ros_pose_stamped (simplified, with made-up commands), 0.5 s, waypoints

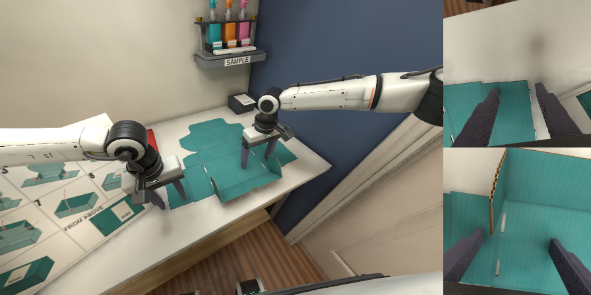R 507 -204 15, 1 0 -100, -26 97 0, 99. L 382 106 27, 3 -8 -100, -27 96 -9, 56. Base. Head -9 45. Camera 148 -12 467, 71 -11 -70, -15 -99 0
right_pose: {position: {x: 0.5070, y: -0.2039, z: 0.0148}, orientation: {x: -0.131, y: 0.991, z: 0.000, w: 0.004}}
right_gripper: {position: 0.0993}
left_pose: {position: {x: 0.3822, y: 0.1059, z: 0.0271}, orientation: {x: -0.134, y: 0.990, z: -0.043, w: 0.008}}
left_gripper: {position: 0.0560}
base: {forward: 0.0000, left: 0.0000, turn_left: 0.000}
head: {pan: -0.152, tilt: 0.779}

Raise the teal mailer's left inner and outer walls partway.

right_pose: {position: {x: 0.5052, y: -0.2040, z: 0.0009}, orientation: {x: -0.131, y: 0.991, z: -0.001, w: 0.001}}
right_gripper: {position: 0.1001}
left_pose: {position: {x: 0.3869, y: 0.0919, z: 0.0127}, orientation: {x: -0.134, y: 0.990, z: -0.042, w: 0.007}}
